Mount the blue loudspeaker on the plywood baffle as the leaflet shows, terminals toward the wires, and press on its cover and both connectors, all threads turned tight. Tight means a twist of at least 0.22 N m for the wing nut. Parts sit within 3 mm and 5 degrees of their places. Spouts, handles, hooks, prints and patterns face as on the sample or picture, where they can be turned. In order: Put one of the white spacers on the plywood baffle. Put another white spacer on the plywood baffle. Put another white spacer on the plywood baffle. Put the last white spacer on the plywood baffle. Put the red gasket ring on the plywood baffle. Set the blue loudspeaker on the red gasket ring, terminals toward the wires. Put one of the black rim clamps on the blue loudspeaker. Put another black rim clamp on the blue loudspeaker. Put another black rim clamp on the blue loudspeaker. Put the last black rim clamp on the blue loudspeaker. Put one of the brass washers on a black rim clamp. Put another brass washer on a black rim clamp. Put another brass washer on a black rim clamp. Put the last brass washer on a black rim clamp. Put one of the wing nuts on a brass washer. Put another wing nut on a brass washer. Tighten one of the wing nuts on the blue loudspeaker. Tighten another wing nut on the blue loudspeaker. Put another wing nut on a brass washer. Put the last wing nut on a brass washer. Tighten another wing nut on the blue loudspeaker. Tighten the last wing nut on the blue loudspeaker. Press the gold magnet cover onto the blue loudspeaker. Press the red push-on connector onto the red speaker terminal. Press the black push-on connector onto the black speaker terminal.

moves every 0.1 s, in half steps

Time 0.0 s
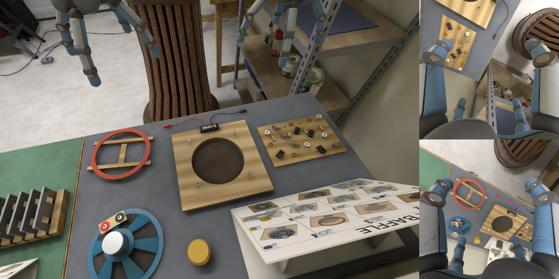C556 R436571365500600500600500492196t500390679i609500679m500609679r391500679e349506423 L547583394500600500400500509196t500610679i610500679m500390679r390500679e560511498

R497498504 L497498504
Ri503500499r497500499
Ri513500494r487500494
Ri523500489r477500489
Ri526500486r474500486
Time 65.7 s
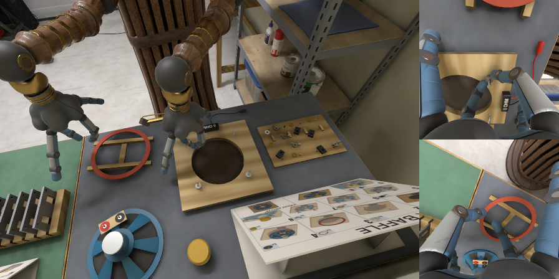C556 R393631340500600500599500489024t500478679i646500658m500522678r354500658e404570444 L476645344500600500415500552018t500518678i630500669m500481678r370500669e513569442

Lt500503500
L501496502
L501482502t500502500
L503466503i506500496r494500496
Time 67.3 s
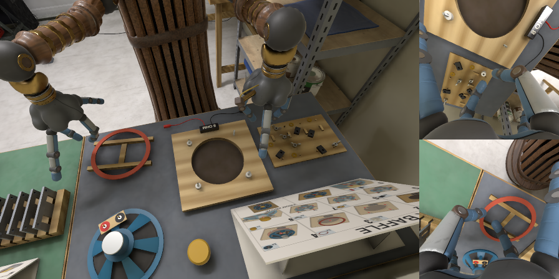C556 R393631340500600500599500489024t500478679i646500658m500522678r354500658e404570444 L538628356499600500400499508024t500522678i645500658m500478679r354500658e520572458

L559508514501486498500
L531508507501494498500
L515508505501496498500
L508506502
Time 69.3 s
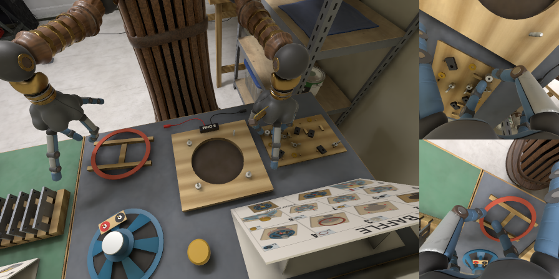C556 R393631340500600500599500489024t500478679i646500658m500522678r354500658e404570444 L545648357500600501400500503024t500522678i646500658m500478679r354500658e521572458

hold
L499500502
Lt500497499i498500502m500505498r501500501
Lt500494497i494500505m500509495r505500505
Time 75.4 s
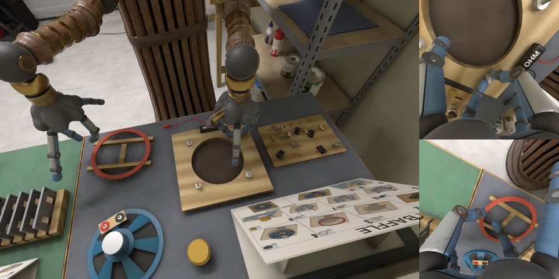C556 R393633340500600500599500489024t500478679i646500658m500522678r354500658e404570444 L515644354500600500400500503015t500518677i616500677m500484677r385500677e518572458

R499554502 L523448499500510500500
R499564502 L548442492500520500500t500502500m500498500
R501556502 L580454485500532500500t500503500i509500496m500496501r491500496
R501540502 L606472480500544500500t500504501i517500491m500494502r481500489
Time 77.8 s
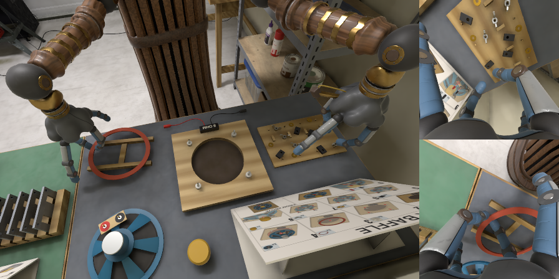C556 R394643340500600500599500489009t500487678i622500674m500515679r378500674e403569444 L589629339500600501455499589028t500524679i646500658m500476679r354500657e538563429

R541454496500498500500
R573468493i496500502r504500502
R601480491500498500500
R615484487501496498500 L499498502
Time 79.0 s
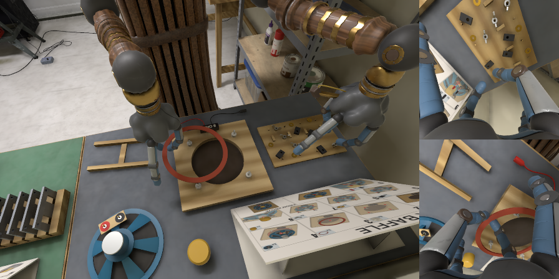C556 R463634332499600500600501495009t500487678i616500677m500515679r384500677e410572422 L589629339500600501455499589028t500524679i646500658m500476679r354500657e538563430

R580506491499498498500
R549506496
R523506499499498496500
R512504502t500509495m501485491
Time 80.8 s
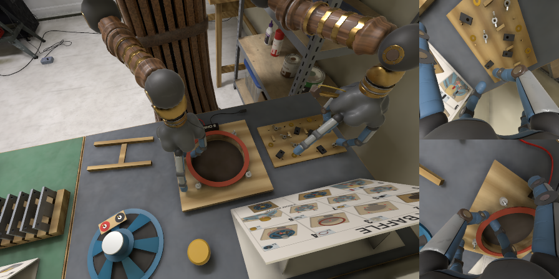C556 R477643332504600503600496497009t500487678i616500677m500515679r384500677e413572415 L589629339500600501455499589028t500524679i646500658m500476679r354500657e538563430

R499516502499500502500
R499508502
hold
hold
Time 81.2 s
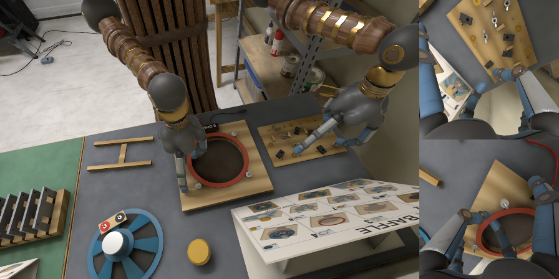C556 R477645332503600502600497497009t500488678i616500677m500515679r384500677e413572415 L589629339500600500455499589028t500524679i646500658m500476679r354500657e538563430

R498498501
Rt500508496m500484490
hold
R499500502
Rt500507497m500487493
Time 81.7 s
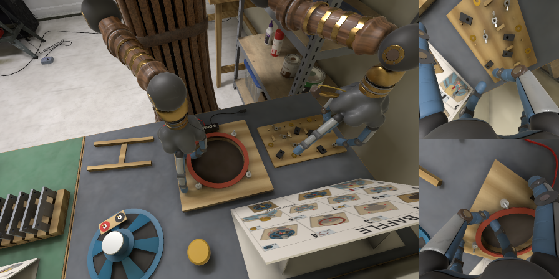C556 R477645332503600502600497497009t500487678i616500677m500515678r384500677e413572415 L589629339500600501455499589028t500524679i646500658m500476679r354500657e538563430

Rt500502499m500495498
Rt500499500m500501500
Rt500498500
Rt500498500m500501499
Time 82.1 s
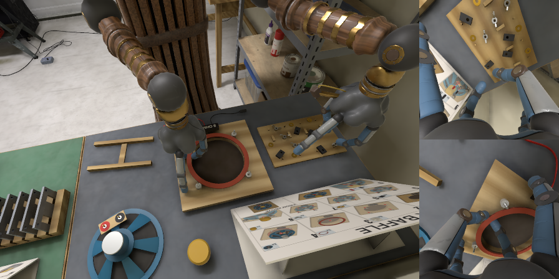C556 R477645332503600502600497497012t500487678i616500677m500518679r384500677e413572415 L589629339500600501455499589028t500524679i646500658m500476679r354500657e538563430

Rt500497500m500501499
Rt500495500m500503499
Rt500494501m500503500
Rt500495501m500502500
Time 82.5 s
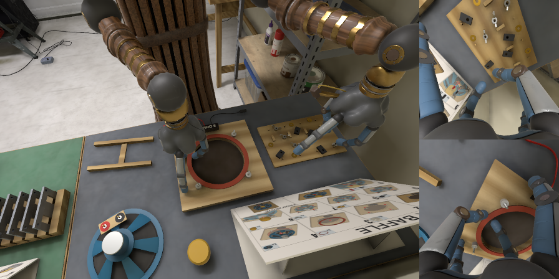C556 R477645332503600502600497497018t500483678i616500677m500520678r384500677e413572415 L589629339500600501455499589028t500524679i646500658m500476679r354500657e538563430

Rt500496501
R498498501m500499500
R499486502t500497501
R500472500
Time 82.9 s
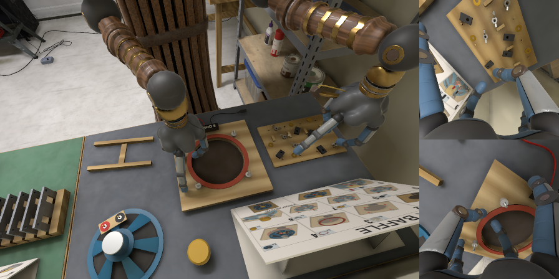C556 R477643332503600502600497497021t500479678i616500677m500520678r384500677e413572415 L589629339500600501455499589028t500524679i646500658m500476679r354500657e538563430

R495452494i514500493m500501500r486500493
R488438484500502500500t500501500i521500489r479500489
R473438458499504502500t500501500i520500488r480500488
R459446435499504502500i515500489r485500489
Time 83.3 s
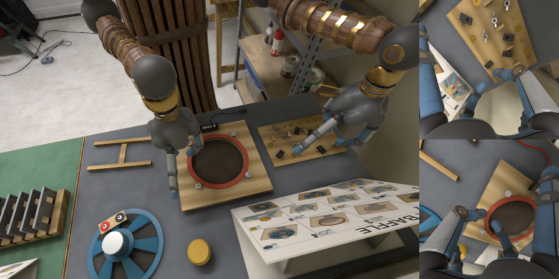C556 R473630325503600501600497495022t500480678i636500666m500521678r364500666e414572412 L589629339500600500455499589028t500524679i646500658m500476679r354500657e538563430

R458458431502504501500i509500492r494500495
R464470441502504501500i511500490
R472480460499504502500
R484486478t500499500i509500492r495500496
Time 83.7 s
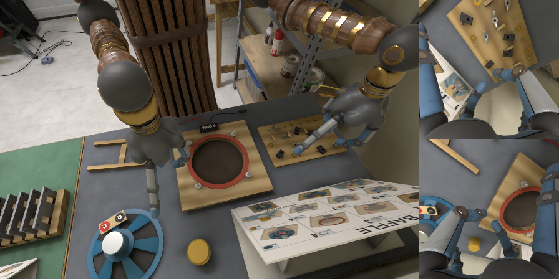C556 R466625313503600502600498492022t500480678i641500662m500521678r362500664e415570403 L589629339500600501455499589028t500524679i646500658m500476679r354500657e538563430

R491492489r495500496
R494496494i505500496r495500496
R497498497i503500497r495500495
hold
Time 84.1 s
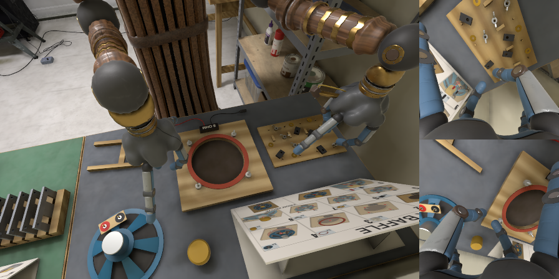C556 R465624312502600502600498492023t500479678i646500658m500521678r358500661e416570402 L589629339500600501455499589028t500524679i646500658m500476679r354500657e538563430

Rr496500496
Rr497500497
Rr497500497
hold
Rr497500497
Rr497500497
Rr497500497
Rr497500497
Ri499500501m500500501r496500497
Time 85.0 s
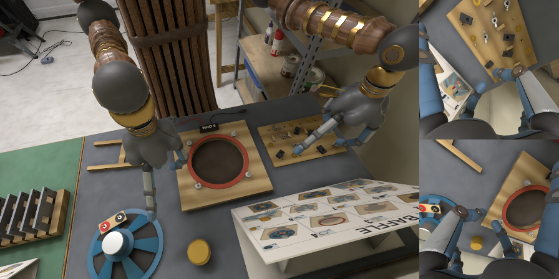C556 R465624312502600502600498492023t500479678i646500657m500521678r362500665e416570402 L589629339500600501455499589028t500524679i646500658m500476679r354500657e538563430

Rt500490504i495500504m500511504r499500499
Rt500462510i485500512m500538509r509500506
Rt500437506i473500517m500568505r521500512
Rt500433499i470500517m500575496r523500511
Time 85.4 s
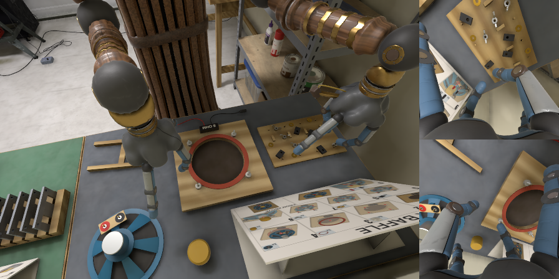C556 R465624312502600502600498492094t500442688i633500668m500555687r373500672e416570402 L589629339500600501455499589028t500524679i646500658m500476679r354500657e538563430

Rt500448491i477500511m500554491r517500506
hold
Rr503500501
hold
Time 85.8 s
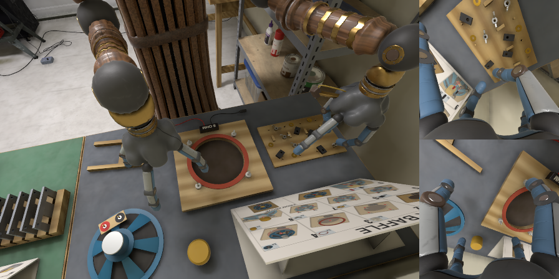C556 R465624312502600502600498492196t500391679i610500679m500608679r390500678e416570402 L589629339500600501455499589028t500524679i646500658m500476679r354500657e538563430

hold
R490494486500502500500t500513500i494500500m500494500r506500500
R478490468500504500500i488500500m500488500r512500500
R466486446500504500500t500511500i488500500m500488500r511500500
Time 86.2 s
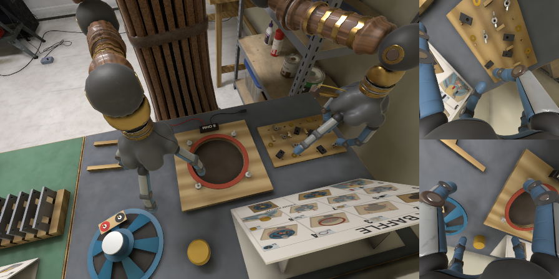C556 R463623308502600502600498491182t500401679i603500679m500602679r397500679e416570400 L589629339500600500455499589028t500524679i646500658m500476679r354500657e538563430

R455480428498504501500t500506500i489500500m500489500r511500500
R446478415498506501500t500504500i488500500m500488500r511500500
R441480405499508502500t500504500i488500500m500488500r511500500
R440482402499508502500t500505500i488500500m500488500r511500500
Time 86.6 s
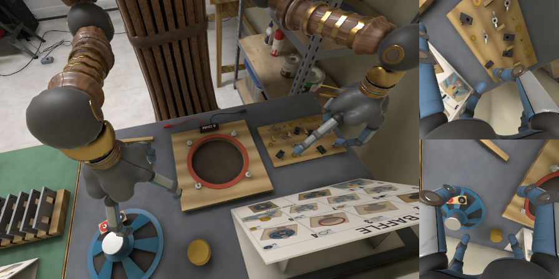C556 R452619289501600502599499486160t500408679i588500679m500587679r411500679e417566386 L589629339500600500455499589028t500524679i646500658m500476679r354500657e538563430

R442486403498508501500t500507500i488500500m500488500r511500500
R447494413498506501500t500508500i488500500m500488500r511500500
R455498428498504501500t500508500i488500500m500488500r511500500
R470504453496504501500t500509500i488500500m500488500r511500500
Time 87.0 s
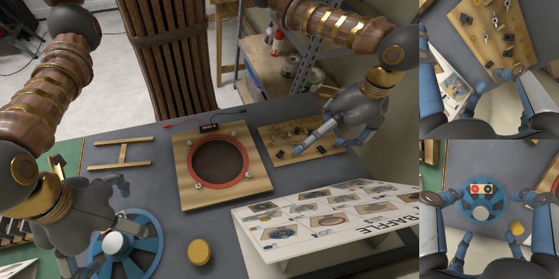C556 R440618269501600502598500482137t500417679i574500679m500573679r424500679e416559370 L589629339500600501455499589028t500524679i646500658m500476679r354500657e538563430

R484508476t500509499i488500500m500488500r512500500
R492506491498502501500t500509500i488500500m500488500r512500500
R497502497t500509500i488500500m500488500r512500500
Rt500511500i488500500m500488500r512500500
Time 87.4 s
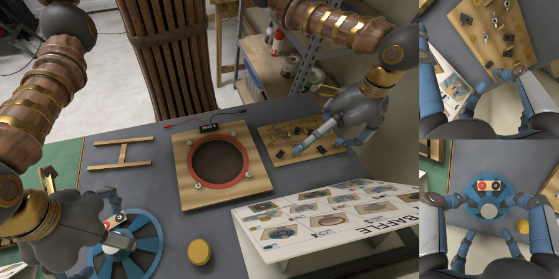C556 R437620265500600501598500480112t500428679i560500679m500559679r438500679e416558367 L589629339500600501455499589028t500524679i646500658m500476679r354500657e538563430

Rt500512500i488500500m500488500r513500500
Rt500512500i495500500m500495500r512500500
Rt500512500i495500500m500495500r506500500
Rt500513500i496500500r504500500
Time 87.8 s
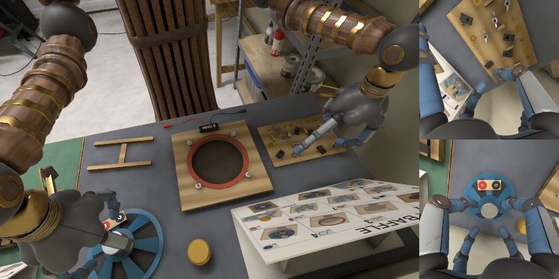C556 R438620265500600500598500480087t500443679i550500679m500549679r451500679e416558367 L589629339500600501455499589028t500524679i646500658m500476679r354500657e538563430

Rt500504499i492500498m500492498r508500498
Rt500515495i475500491m500475491r525500491
R499500502t500502500i499500500m500499500r502500500
Rt500512497i488500496m500489496r511500496
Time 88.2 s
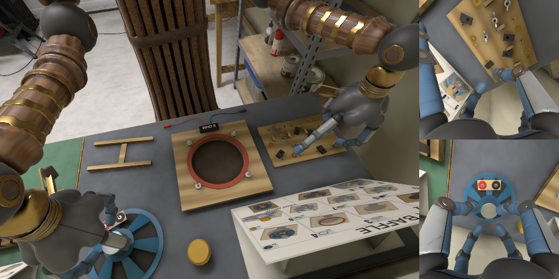C556 R438620265500600500598500480057t500457677i534500674m500533674r467500675e416558367 L589629339500600501455499589028t500524679i646500658m500476679r354500657e538563430

R499498502t500497502i513500504m500514504r486500504
Ri510500503
Rt500494502
R501508502
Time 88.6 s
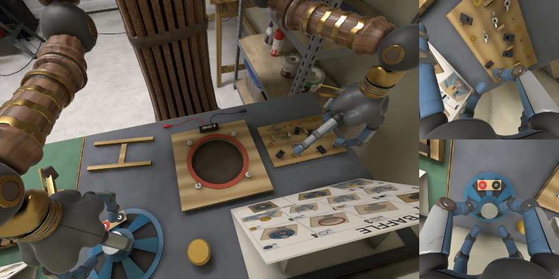C556 R438620265500600500598500480072t500454678i545500679m500545678r455500678e416558367 L589629339500600501455499589028t500524679i646500658m500476679r354500657e538563430

R502526501
R502542501
R502548501
R501548502
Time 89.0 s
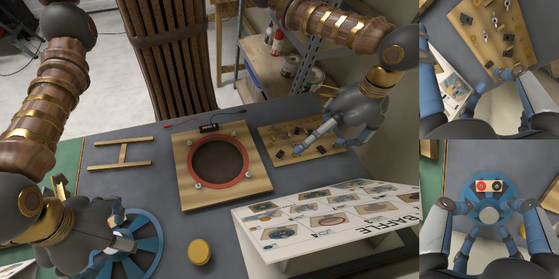C556 R438628264500600501598500480074t500453679i547500679m500547678r453500679e416558367 L589629339500600501455499589028t500524679i646500658m500476679r354500657e538563430

R499542504
R499526504
R499510502
hold
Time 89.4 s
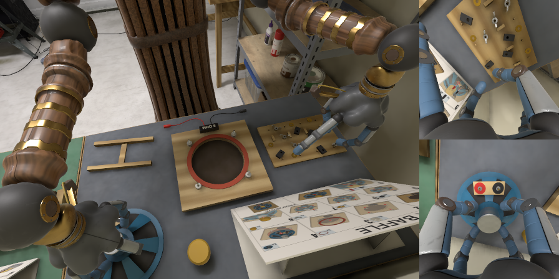C556 R438635265500600501598500480074t500453679i547500679m500547678r453500679e416558367 L589629339500600501455499589028t500524679i646500658m500476679r354500657e538563430

hold
Rt500502500i497500500m500498500r502500500
Rt500504500i495500500m500496500r504500500
Rt500504500i495500500r504500500
Rt500504500i495500500m500496500r504500500
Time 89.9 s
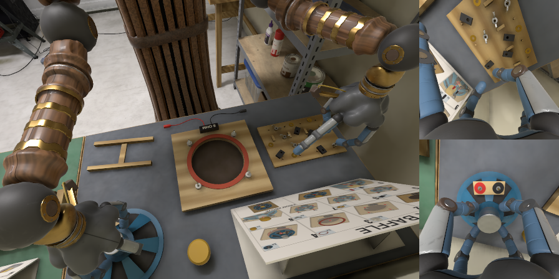C556 R438635264500600500598500480068t500457679i543500679m500544678r456500679e416558367 L589629339500600501455499589028t500524679i646500658m500476679r354500657e538563430

Rt500504500i495500500m500496500r504500500
Rt500504500i495500500r504500500
Rt500504500i495500500m500496500r504500500
Rt500504500i495500500m500496500r504500500
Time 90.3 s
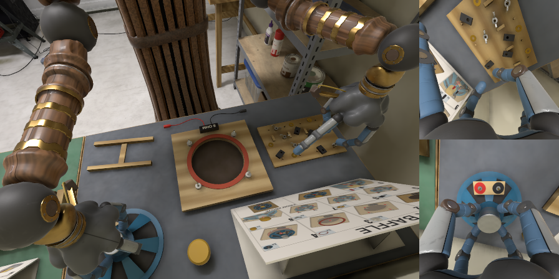C556 R438635265500600500598500480059t500461679i537500679m500540678r461500679e416558367 L589629339500600501455499589028t500524679i646500658m500476679r354500657e538563430

Rt500504501i495500500r504500501
Rt500504500i495500499m500496500r504500500
Rt500505500i499500500m500496501r505500500
Rt500506500r506500500
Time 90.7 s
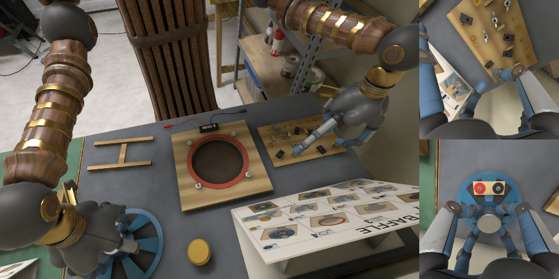C556 R438635265500600500598500480050t500466679i534500679m500536679r465500679e416558367 L589629339500600501455499589028t500524679i646500658m500476679r354500657e538563430

Rt500506497i490500496m500492497r509500496
Rt500520489i469500483m500471484r529500484
Rt500532480i453500468m500455469r545500469
Rt500535477i450500463m500451464r550500464
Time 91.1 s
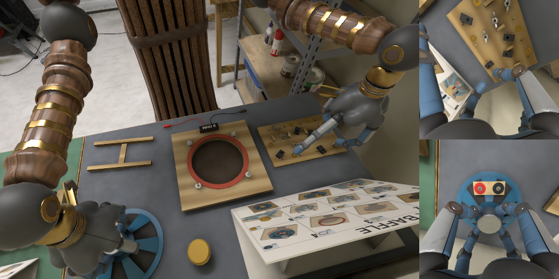C556 R438636265500600500598500480045t500469678i532500678m500534678r467500678e416558367 L589629339500600501455499589028t500524679i646500658m500476679r354500657e538563430

Rr549500465
Ri451500464
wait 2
R501476502
R501456502
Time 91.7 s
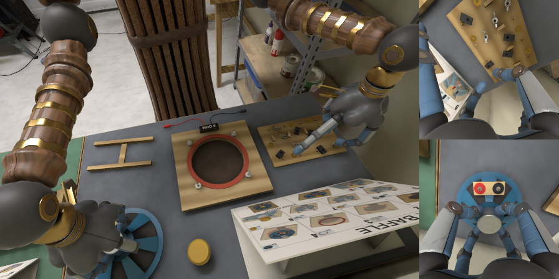C556 R438633265500600500598500480045t500469678i531500678m500534678r467500678e416558367 L589629339500600501455499589028t500524679i646500658m500476679r354500657e538563430

R503438505
R510426514
R528434532500504500500
R548450550500508500500
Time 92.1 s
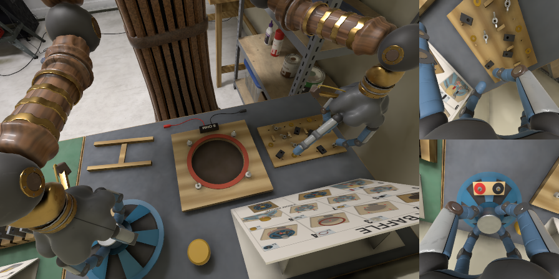C556 R442621269500600500598500478045t500469678i531500678m500534678r467500678e417560370 L589629339500600501455499589028t500524679i646500658m500476679r354500657e538563430

R566464570502510501500
R578470582502512501500t500533479i452501465
R584476588500514500500
R584478588500514500500
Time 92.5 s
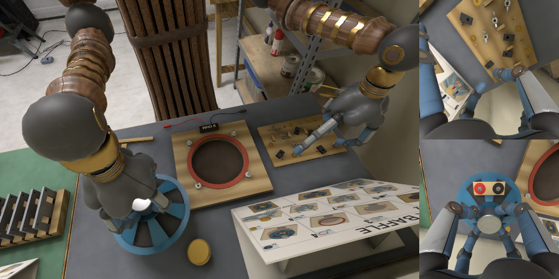C556 R460616287500600499595500468045t500469678i531500678m500534678r467500678e420564382 L589629339500600501455499589028t500524679i646500658m500476679r354500657e538563430

R583482590502512501500
R584486588502512499500
R583492590502514499500
R582494588500514500500
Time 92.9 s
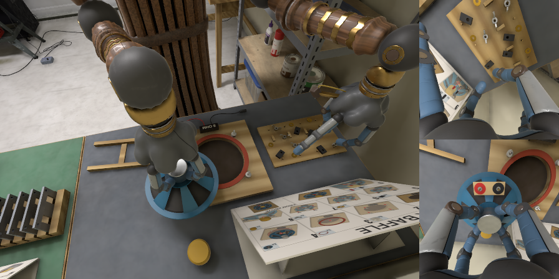C556 R478615307500600500591500459045t500469678i531500678m500534678r467500678e422567392 L589629339500600501455499589028t500524679i646500658m500476679r354500657e538563430

R582498588500512500500
R580500587501512498500
R574504581501512498500
R563504567501510498500
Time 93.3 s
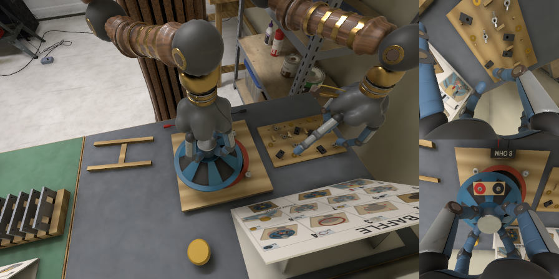C556 R496617325500600499587500450045t500469678i531500678m500534678r467500678e424569398 L589629339500600501455499589028t500524679i646500658m500476679r354500657e538563430

R541504544502506499500
R520504523502504499500
R509502511
R503498509i452502465r549501465
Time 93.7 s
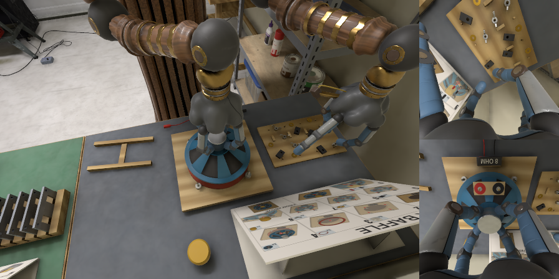C556 R501619330500600500585500448045t500470678i531500678m500534678r467500678e425569400 L589629339500600501455499589028t500524679i646500658m500476679r354500657e538563430

hold
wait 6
Rm501451464
hold
hold
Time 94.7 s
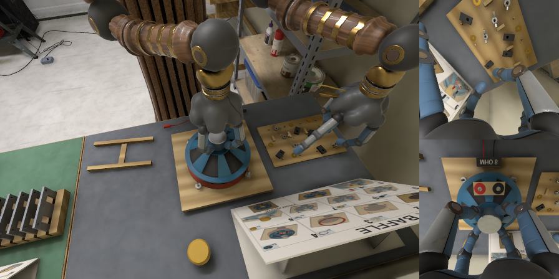C556 R501619330500600500585500448045t500470678i531500678m500534678r467500678e425569400 L589629339500600501455499589028t500524679i646500658m500476679r354500657e538563430

hold
R495504503500502500500
R493518502
R496524501
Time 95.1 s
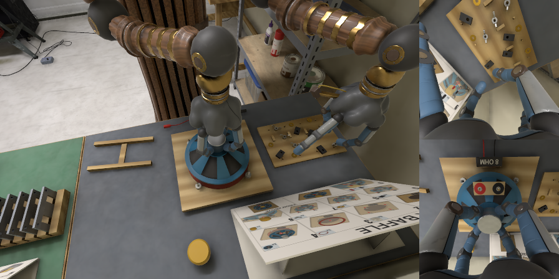C556 R500623330500600500585500447045t500470678i531500678m500534678r467500678e424569401 L589629339500600501455499589028t500524679i646500658m500476679r354500657e538563430

R498520501
R498514501
R498508501
R499504502
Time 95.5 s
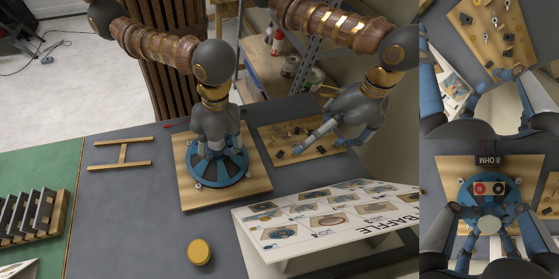C556 R500628330500600500585500447045t500470677i531500678m500534678r467500678e424569401 L589629339500600501455499589028t500524679i646500658m500476679r354500657e538563430

R499504502
hold
R498494501
hold
hold
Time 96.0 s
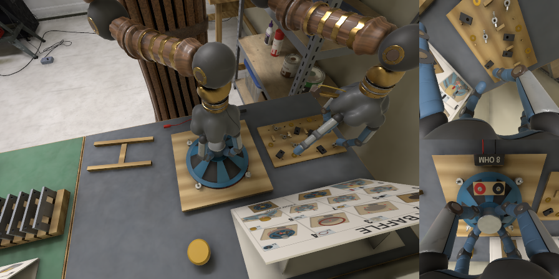C556 R500629330500600500585500447045t500470677i531500678m500534678r467500678e424569401 L589629339500600501455499589028t500524679i646500658m500476679r354500657e538563430

Lt500501500m500499500
Lt500513504i495500504m500487504r505500504
Lt500540509i484500512m500460508r516500512
Lt500563505i472500518m500433505r528500518
Lt500563498i470500517m500429497r530500517
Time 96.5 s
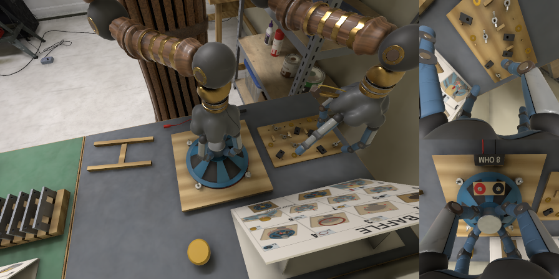C556 R500629330500600500585500447045t500470677i531500678m500534678r467500678e424569401 L589629339500600501455499589104t500563687i631500669m500440687r369500668e538563430

Lt500548492m500450492r522500511
Ri452503466m500450463r549502465 Lt500526493
Li496500501
hold
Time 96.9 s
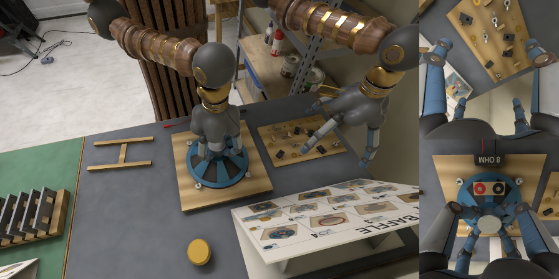C556 R500629330500600500585500447045t500470677i531500678m500534678r467500678e424569401 L589629339500600501455499589196t500611679i611500679m500391679r390500679e538563430

Lt500499499
R498494501
R499504502t500525486i462503477m500460475r539501476 Lt500499500
Rt500509496i486501494m500485494r515501494
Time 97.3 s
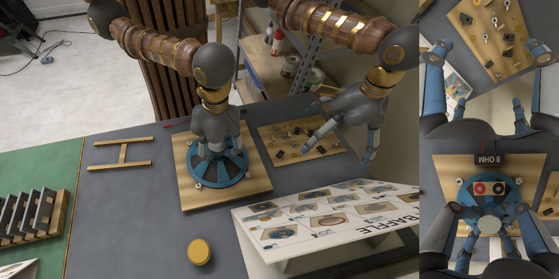C556 R500629330500600500585500447045t500470677i531500678m500534678r467500678e424569401 L589629339500600500455499589196t500610679i610500679m500390679r390500679e538563430

Rt500499500i500500501m500500501r500500501
Rt500499500i501500500m500501500r499500500
Rt500498500i501500500m500501500r499500500
Ri501500499m500501499r499500499
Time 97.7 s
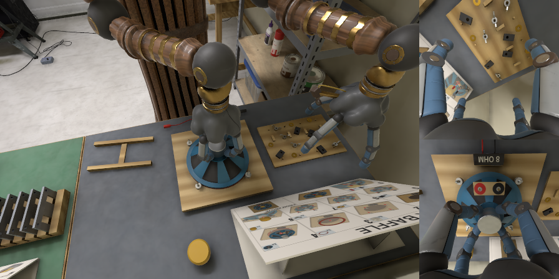C556 R501630330500600500585500447050t500467678i534500679m500537679r465500679e424569401 L589629339500600500455499589196t500610679i610500679m500390679r390500679e538563430

Rt500494499i506500499m500505499r495500499
Rt500490501i512500500m500510500r490500500
R498498501
Rt500494501i506500501m500504501r495500501
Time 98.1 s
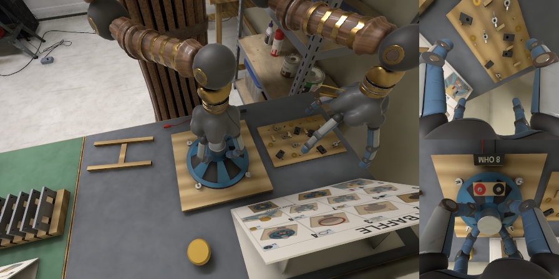C556 R500630330500600500585500447067t500458679i543500678m500544679r457500679e424569401 L589629339500600501455499589196t500610679i610500679m500390679r390500679e538563430

R498494501 Lt500497500i497500500m500503500r503500500
R498478501 Lt500495500i495500500m500505500r505500500
R496456501t500503500i498500500m500497500r503500500 L498500501t500495500i495500500
R484432504500506500500t500509500i492500500m500492500r509500500 Lt500496500i495500500m500504500r504500500
